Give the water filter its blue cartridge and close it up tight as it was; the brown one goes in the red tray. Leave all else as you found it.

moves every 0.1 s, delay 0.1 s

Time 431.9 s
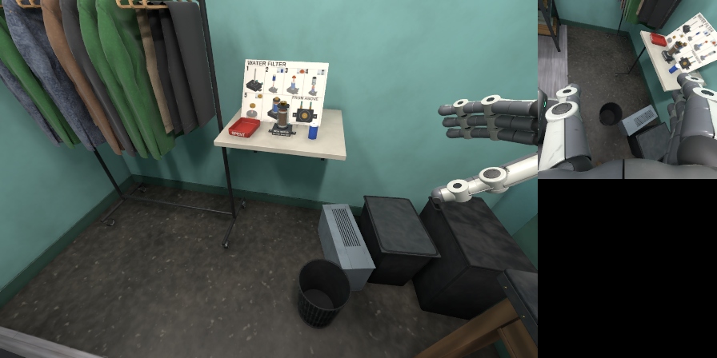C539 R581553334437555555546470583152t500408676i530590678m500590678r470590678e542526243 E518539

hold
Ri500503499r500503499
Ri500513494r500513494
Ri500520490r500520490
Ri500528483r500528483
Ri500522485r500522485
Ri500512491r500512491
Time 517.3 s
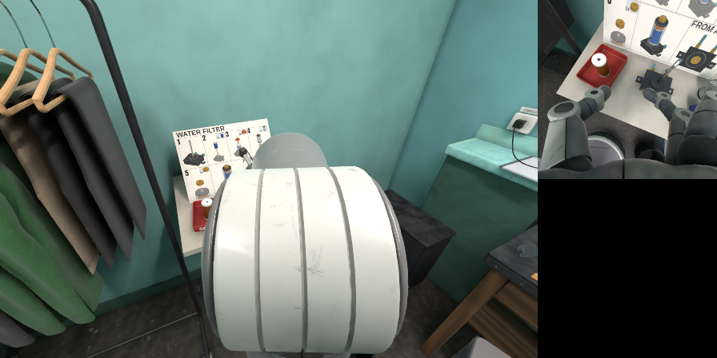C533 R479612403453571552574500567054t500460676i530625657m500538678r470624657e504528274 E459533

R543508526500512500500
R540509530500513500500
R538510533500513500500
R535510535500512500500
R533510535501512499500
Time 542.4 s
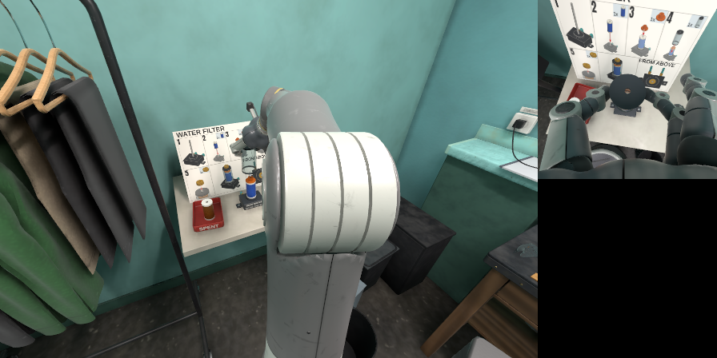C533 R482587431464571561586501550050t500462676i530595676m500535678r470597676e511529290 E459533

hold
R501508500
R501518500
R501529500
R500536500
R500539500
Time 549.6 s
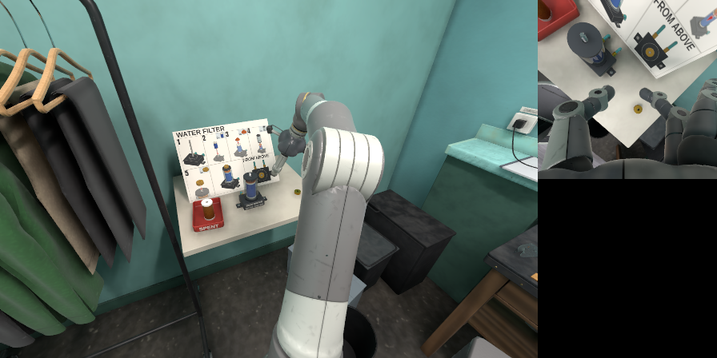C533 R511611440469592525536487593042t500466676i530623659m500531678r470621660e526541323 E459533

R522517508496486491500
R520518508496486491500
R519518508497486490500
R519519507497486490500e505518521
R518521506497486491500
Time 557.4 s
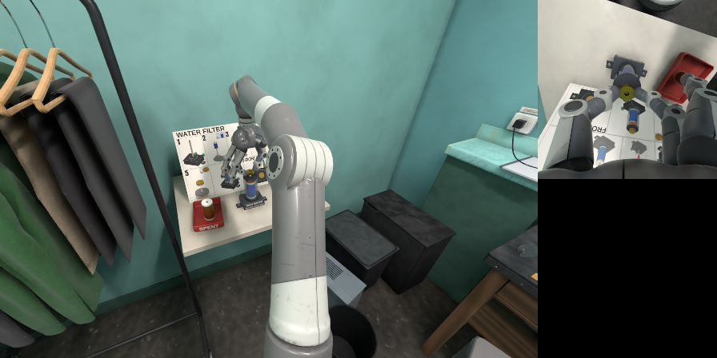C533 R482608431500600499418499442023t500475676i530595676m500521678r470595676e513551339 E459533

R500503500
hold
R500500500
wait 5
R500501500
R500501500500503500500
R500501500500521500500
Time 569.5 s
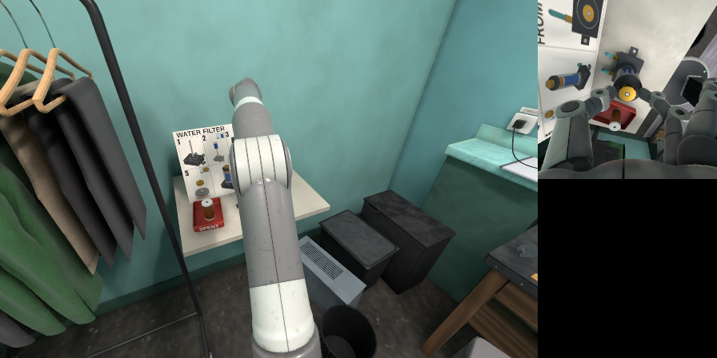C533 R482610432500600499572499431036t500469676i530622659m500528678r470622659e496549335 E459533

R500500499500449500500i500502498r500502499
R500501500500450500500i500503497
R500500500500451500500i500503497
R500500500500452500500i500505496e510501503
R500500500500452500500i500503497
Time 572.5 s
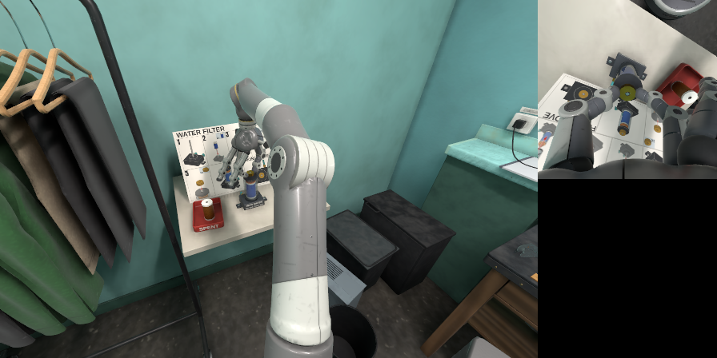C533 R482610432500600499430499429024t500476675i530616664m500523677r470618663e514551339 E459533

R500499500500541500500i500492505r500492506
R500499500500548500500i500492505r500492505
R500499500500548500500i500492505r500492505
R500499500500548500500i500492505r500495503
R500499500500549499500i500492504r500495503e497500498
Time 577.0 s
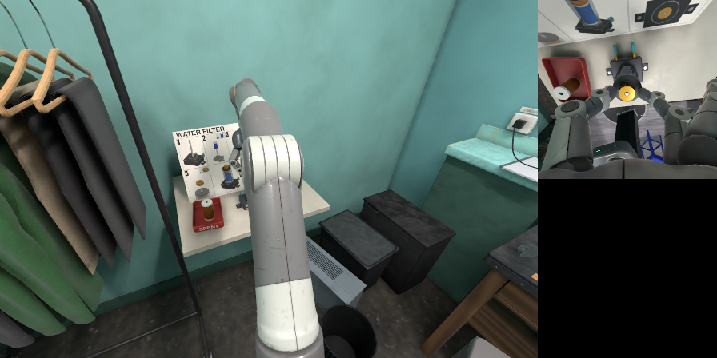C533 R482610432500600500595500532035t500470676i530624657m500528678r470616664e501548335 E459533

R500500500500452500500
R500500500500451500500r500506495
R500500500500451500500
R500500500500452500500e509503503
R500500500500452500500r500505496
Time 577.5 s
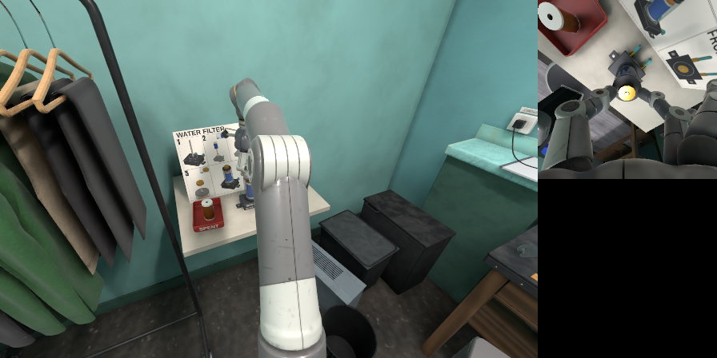C533 R482610432500600500529500596035t500470676i530624657m500528678r470618663e504548336 E459533

R500499500500452500500r500505496
R500499500500451500500r500505496
R500500500500451500500r500504496
R500500500500452500500
R500500500500452500500
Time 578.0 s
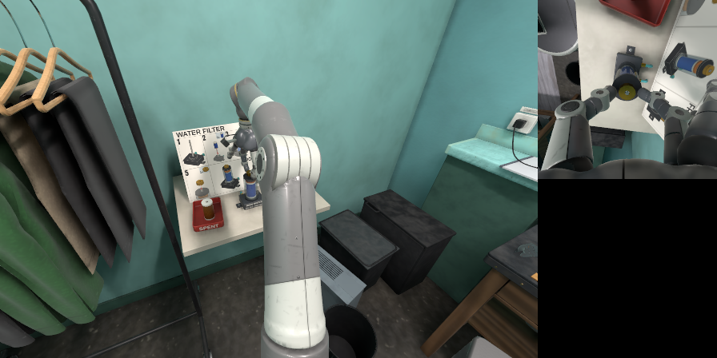C533 R482610432499600500440500580035t500470676i530624657m500528678r470623658e508549337 E459533

R500500500500451500500
R500500500500451500500e508502504
R500500500500452499500
R501500500500452499500
R500500500500452500500t500504500m500496500
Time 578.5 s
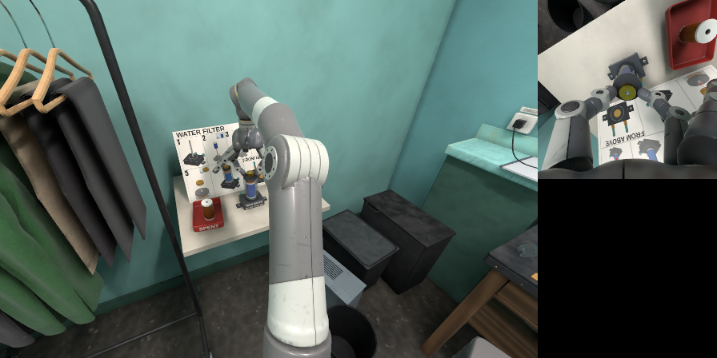C533 R482610432500600500400500498035t500470676i530624657m500528678r470624657e511550338 E459533

R500500500500451500500t500505500m500495500
R500500500500452500500t500505500m500495500
R500500500500466500500t500501500m500499500
R500500500500487500500t500502499i500498502m500495498r500498502
R500500500500498500500t500505498i500493506m500490497r500494505
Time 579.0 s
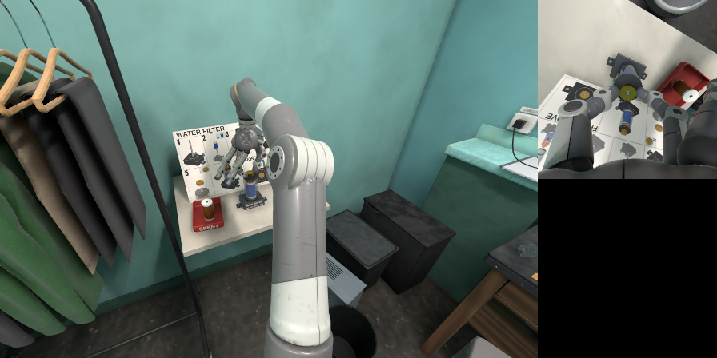C533 R482610432500600500430500429028t500474676i530624657m500525679r470624657e514551339 E459533

Rt500507498m500488496r500493506
R500500500i500492506r500492506
R500500500500501500500t500507498i500492506m500488496r500492506
R500500500500515500500i500492506r500492506
R500500500500535500500i500492505r500492505e498500500
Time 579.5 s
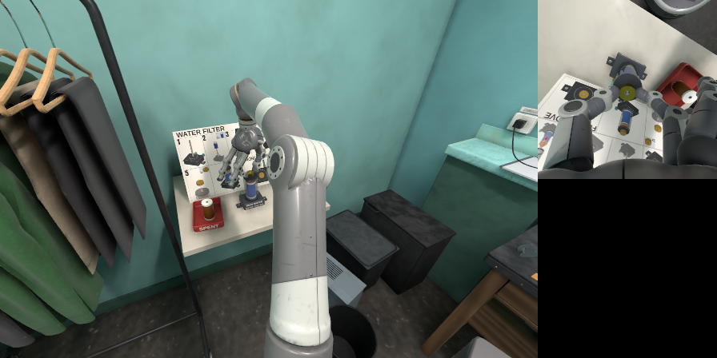C533 R482610432499600500428499431025t500475675i530614666m500523678r470614665e514551339 E459533

R500500500500546500500i500492505r500492505
R500500500500548500500i500492505r500492505
R500499500500548500500i500492505r500492505
R500500500500548500500i500492504r500492504
R500500500500549500500r500493503
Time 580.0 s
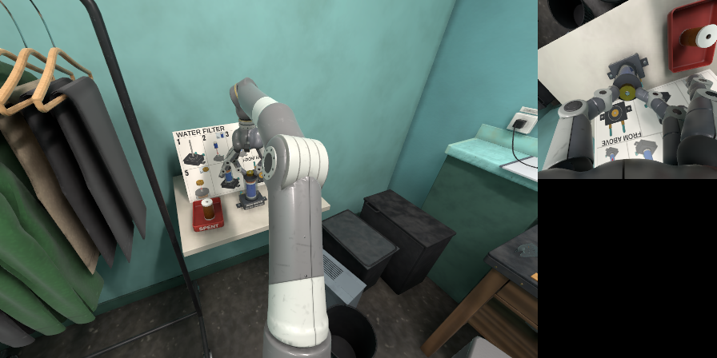C533 R482610432500600500401500512025t500475675i530602673m500523678r470602673e511550338 E459533

R500499500500548500500
R500499500500548500500i500496501r500496502e497499500
R500500500500548500500
R500500500500548500500
R500499500500548500500
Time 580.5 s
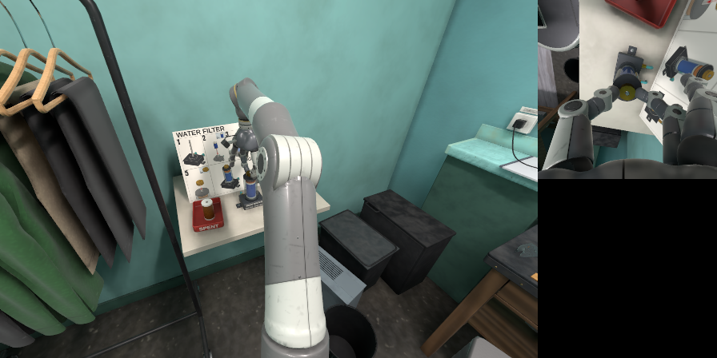C533 R482610432500600500451500587025t500475676i530594676m500523678r470595676e508549337 E459533

R500499500500548500500
R500499500500549500500
R500499500500549500500
R500499500500548500500
R500499500501549500500
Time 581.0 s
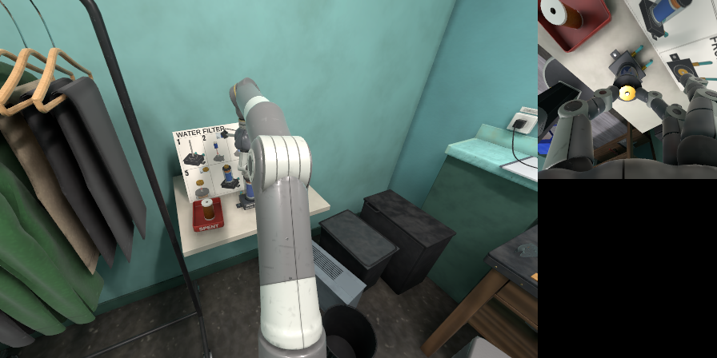C533 R482610432500600499541501591025t500475676i530594676m500523678r470594676e504549336 E459533

R500499500501550500500e497498498
R500499500500551500500
R500500500500551500500
R500499500500550500500
R500499500500550500500
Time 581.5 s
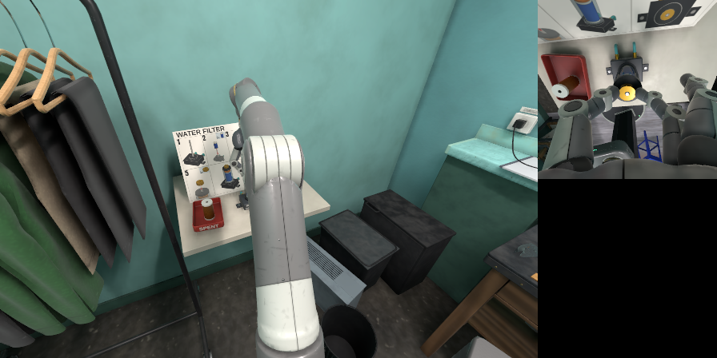C533 R482610432500600500599500517025t500474676i530594676m500523678r470594677e501548335 E459533

R500500500500551500500
R500499500500551500500
R500499500500551500500
R500499500500550500500
R500499500500550500500e495501500
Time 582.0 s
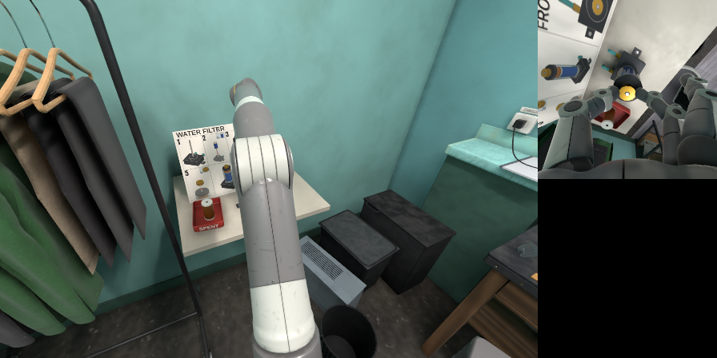C533 R482610432499600500569500428025t500475676i530594676m500523678r470594677e497548335 E459533

R500499501500550500500m500490497
R500499500500537500500t500503499m500495499
R500499500500519499500t500499500m500500499
R500499500500507500500t500498500m500501500
Rt500497500m500502500
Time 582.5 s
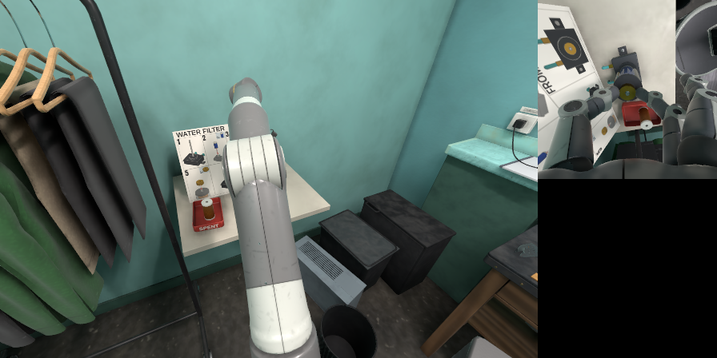C533 R482610432500600500510500401027t500474676i530594676m500525678r470594677e494549334 E459533

R501500500500500500500t500496500m500503500
R500500500i500504498r500504498
R500500500500499500500i500510495r500510495
R500500500500484500500i500515492r500519490
R500500500500464500500i500520488m500501500r500519488
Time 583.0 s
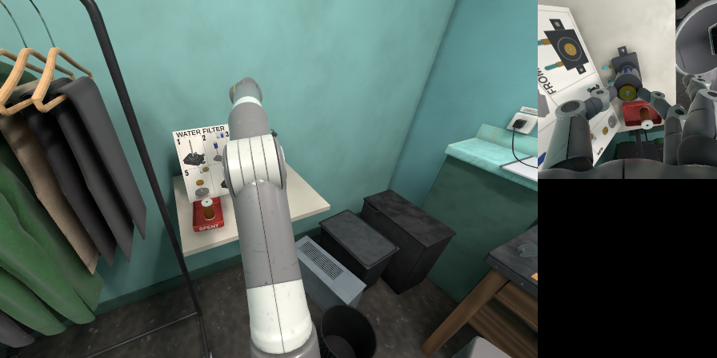C533 R482610432500600500513500401034t500470676i530600673m500528678r470601674e494549334 E459533

R500500500500453500500r500515489
R500500500500450500500i500511493r500510492
R500500500500450500500i500508494r500509493
R500500500500450500500i500507495r500506495
R500499500500450500500e511499501
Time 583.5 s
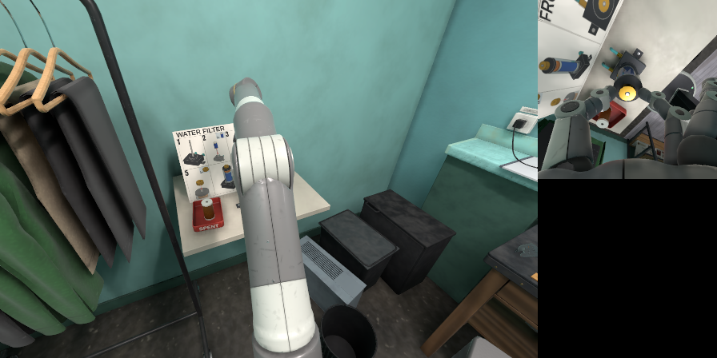C533 R482610432500600500587500450035t500470676i530621660m500528678r470623659e497549335 E459533

R499500500500451500500
R500500500500451500500
R500500499500450501500
R500500500500450501500
R500500500500451500500
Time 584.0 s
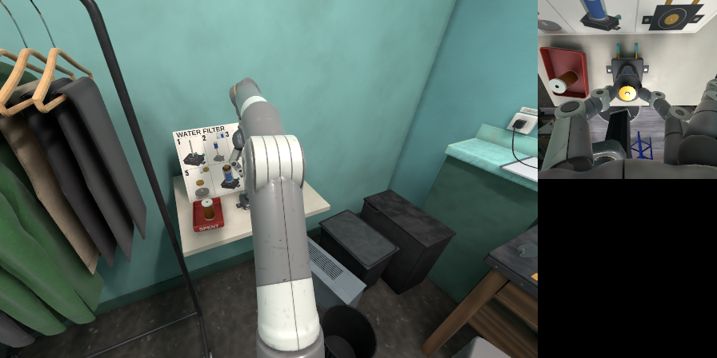C533 R482610432499600500590501543035t500470676i530625657m500528678r470624657e502549336 E459533

R500500500500450500500
R500499499500450500500
R500500500500451500500
R500500500500451500500
R501500500500450500500e510501502
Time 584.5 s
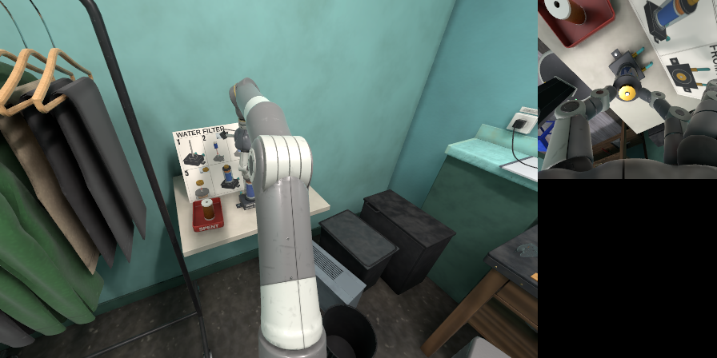C533 R482610432500600499516501599035t500470676i530625657m500528678r470624657e505549336 E459533

R501500500500450500500
R500500500500451500500
R499500500500451500500
R500500500500450500500
R500500500500450500500
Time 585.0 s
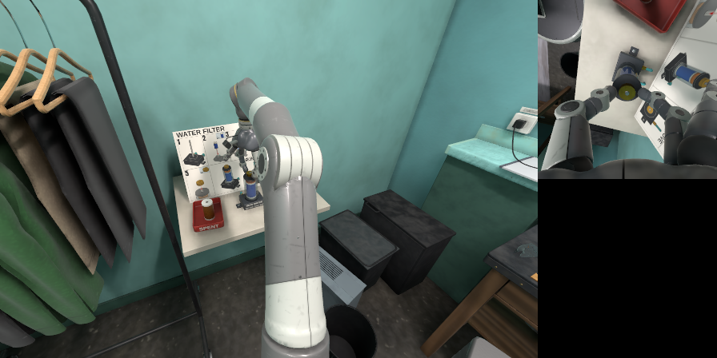C533 R482610432500600500428500569035t500470676i530625657m500528678r470624657e509549337 E459533

R500500500500450500500
R500500500500451500500
R500500500500451500500e508503503
R500500500500450500500
R501500500500450500500
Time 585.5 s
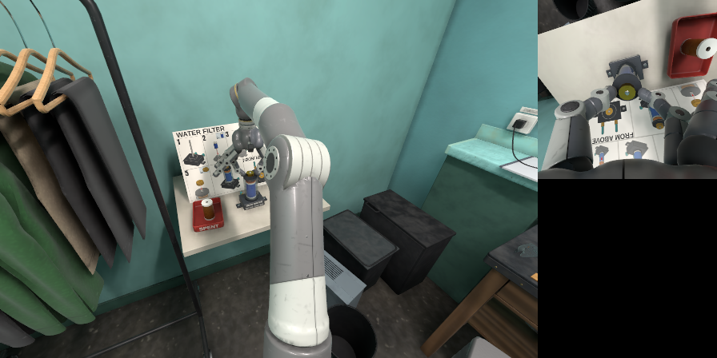C533 R482610432500600500402499479035t500470676i530625657m500528678r470624657e512550338 E459533

R500500500500460500500
R499500500500481500500
R500501500
R500501500500500500500
R500500500
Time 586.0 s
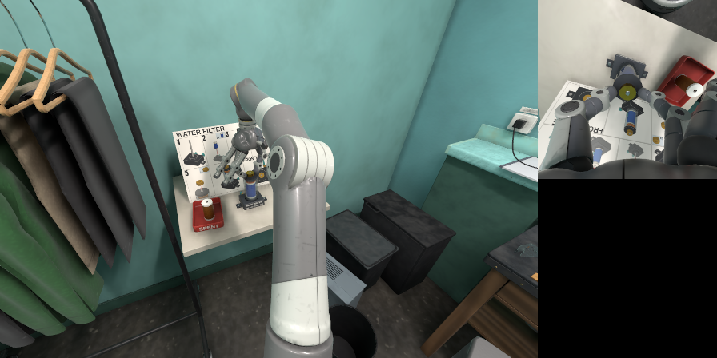C533 R482610432499600500422499437035t500470676i530625657m500528678r470624657e514551339 E459533

Rt500505500m500495500
hold
Rt500505500m500495500
Rt500501500m500499500
Rt500503499i500499501m500494498r500499501
Rt500508497i500495504m500487495r500494505
Rt500512496i500493506m500481493r500493506
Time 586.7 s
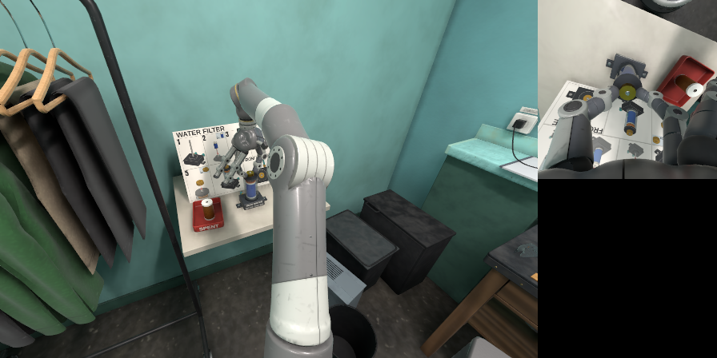C533 R482610432499600500422499438027t500474676i530624657m500524678r470624657e514551339 E459533

Ri500493506r500492506
R500499500500509500500i500492506r500492506
R500499500500528500500i500492506r500492506
R500499500500543500500i500492506r500492505
R500499500500548500500i500492505r500492505
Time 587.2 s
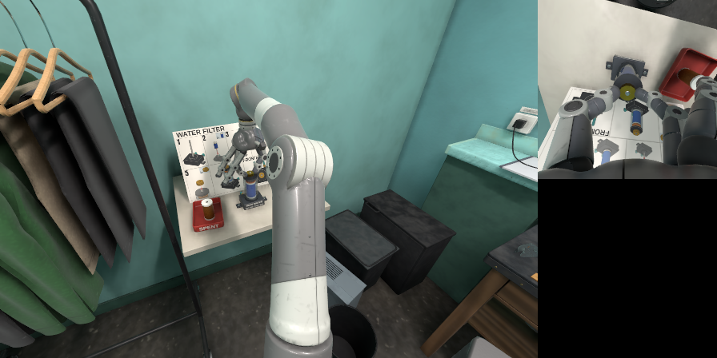C533 R482610432499600500411499454023t500476675i530613666m500522677r470613666e513551339 E459533

R500499500500548500500t500511496r500492505
R500499500500549500500i500497502r500492505e497499499
R500499500500550500500i500495503r500492504
R500499500500550500500r500493504
R500499500500550500500i500498501r500494503
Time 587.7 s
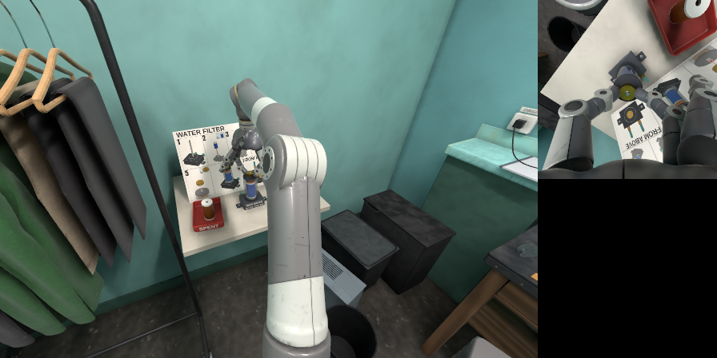C533 R482610432500600500411500545023t500476675i530605672m500522677r470601673e510550338 E459533

R500499500500550500500i500499500
R500499500500550500500
R500499500500550500500i500498501
R500499500500550500500i500496502
R500499500500550500500e497499499
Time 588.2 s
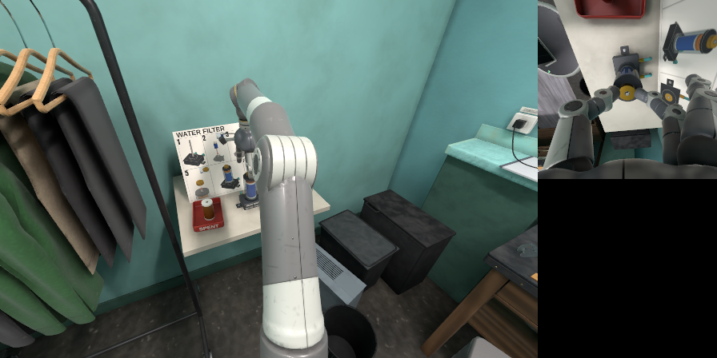C533 R482610432500600499487501599023t500475675i530601673m500522677r470595676e506549337 E459533

R500499500500550500500
R500499500500551500500
R499499500500550500500i500498501m500484495
R500499500500550500500
R500499500500550500500
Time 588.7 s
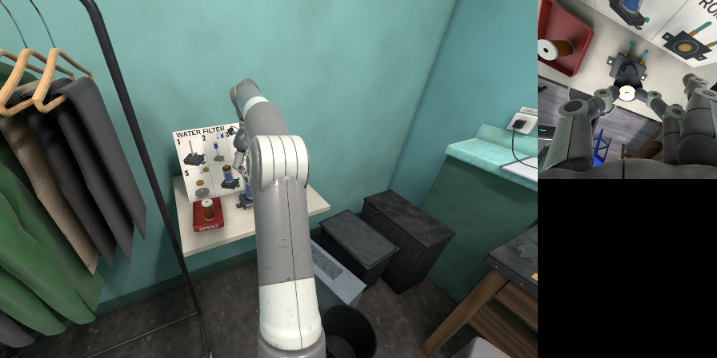C533 R482610432499600499575501566023t500475675i530598675m500522677r470595676e503549336 E459533

R500499500500550499500
R500499500500550499500
R500500500500550500500
R500499500500550500500e497500499
R500500500500549500500
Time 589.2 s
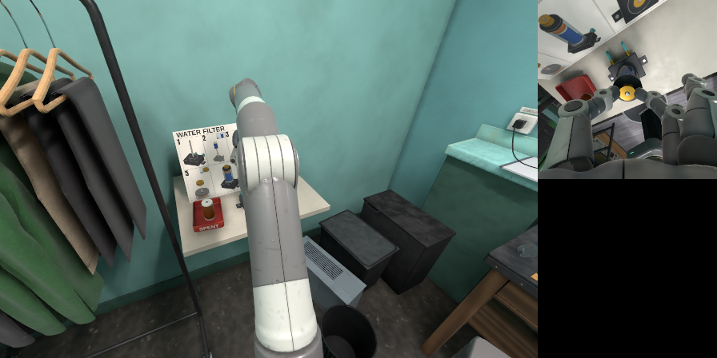C533 R482610432500600500597500476022t500476675i530597676m500522678r470595676e499548335 E459533

R500500500500543500500
R500499500500537500500
R500500500500534500500
R500500500500533500500
R500500500500534500500
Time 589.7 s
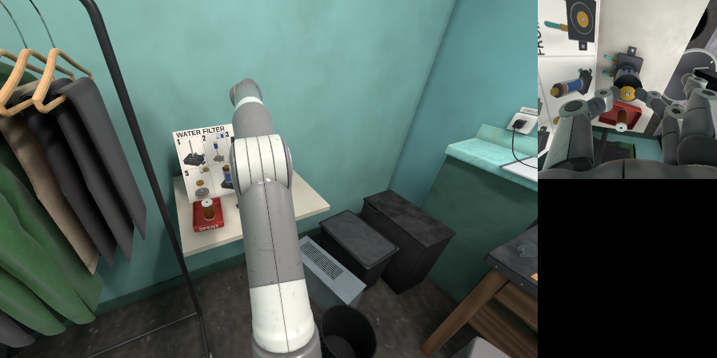C533 R482610432500600500550500414022t500476675i530597676m500522678r470595676e496549335 E459533

R500500500500531500500t500507498m500488496
R500500500500519500500t500502500m500496499
Rt500499500m500501500
Rt500498500m500501500
Rt500497500m500502500
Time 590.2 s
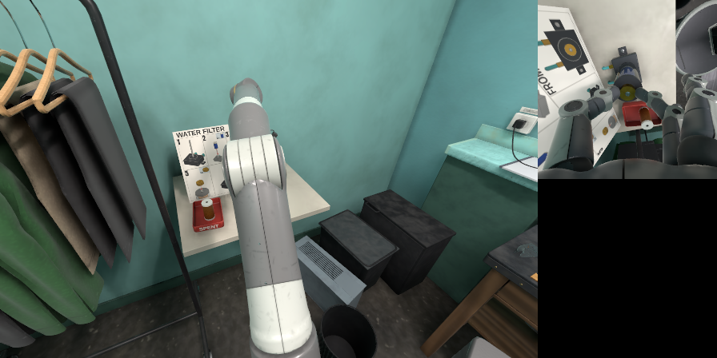C533 R482610432499600500510500400025t500475675i530597676m500524678r470595676e494549334 E459533

Rt500497500m500503500
Rt500497500
Rt500499500m500503500
R500500500500497500500
R500500500500486500500
R500500500500476500500m500502500
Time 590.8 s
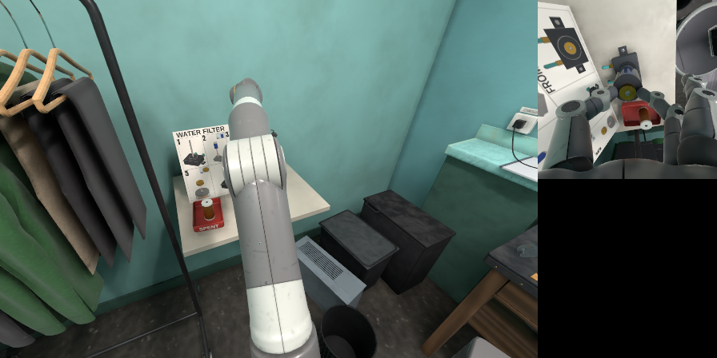C533 R482610432499600500515500401032t500471676i530597676m500527678r470595676e494549334 E459533

R500500500500472500500
R500500500500475500500
R500500500500487500500
R501500500500497500500m500500499
Rm500499499
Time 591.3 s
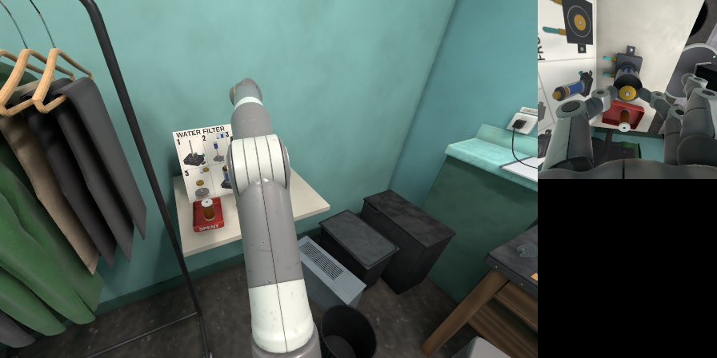C533 R482610432500600499551500414034t500471676i530597676m500528678r470595676e495549335 E459533

Rt500504500i500528481m500496500r500530481
Rm500497501
Rt500504500m500497501
Rt500503500m500496500
Rt500501500i500502498m500498500
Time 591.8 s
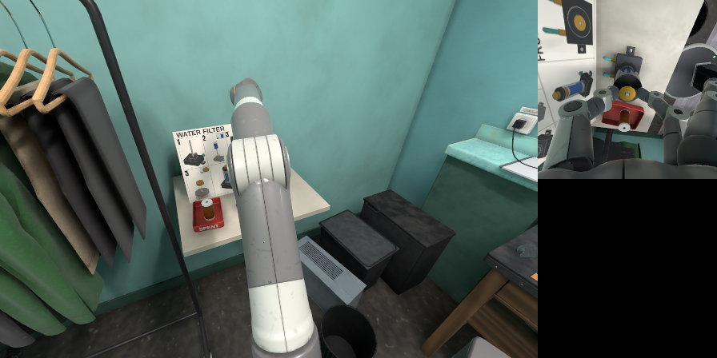C533 R482610432500600499551500414027t500474676i530623658m500525678r470623658e495549335 E459533

Rt500504499i500498502m500494498r500498502
Rt500509497i500493506m500487495r500493506
Rt500512496m500483494
R500499500500503500500i500492506r500492506
R500499500500514500500t500513496i500492506m500483494r500492506
R500499500500524500500t500510497i500492506m500487496r500492506
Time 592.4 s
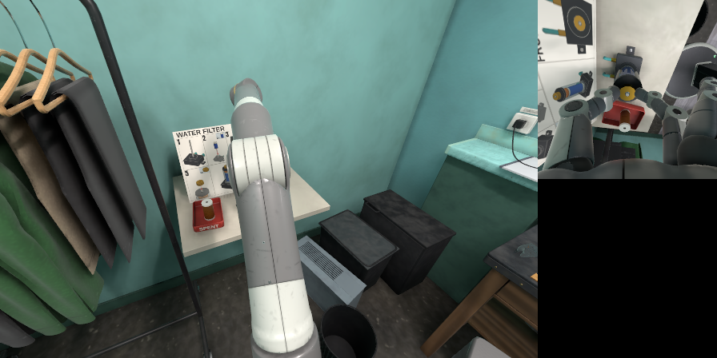C533 R482610432500600499549500413023t500475676i530617663m500522677r470617663e495549335 E459533

R500500500500527500500t500506498i500492505m500491497r500492505
R499500500500524500500t500504499i500496502m500494499r500496502e499501500
R500500500500514500500t500501500i500503498m500498500r500503498
R501500500500505500500t500499500i500506496m500500499r500506496
Rt500498500m500501499
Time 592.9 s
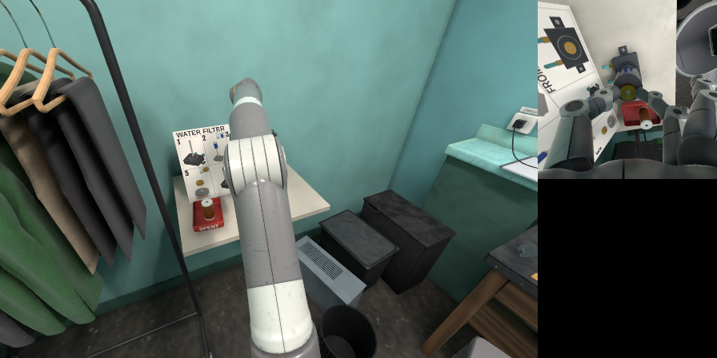C533 R482610432499600500511500401025t500476676i530609669m500524678r470609669e494549334 E459534

Rt500497499m500502499
Rt500497500m500503500
hold
R499497500t500494500i500503498m500505500r500503498
R499490500t500485500i500507495m500514500r500507495
R500483498t500481500i500509493m500517500r500509494
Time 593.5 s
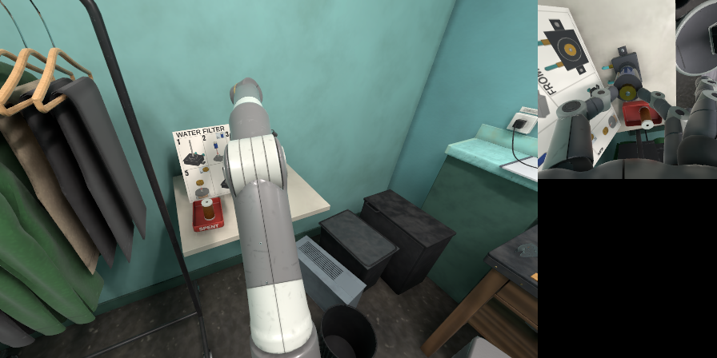C533 R482610432499600500510500400033t500471676i530614666m500528677r470614665e494549334 E459533

R502476494502497499500i500507494r500507494
R502473490505494499500r500504496
R503477483507491499500i500503497r500503497
R503483479509489499500
R503487477510488499500r500505496
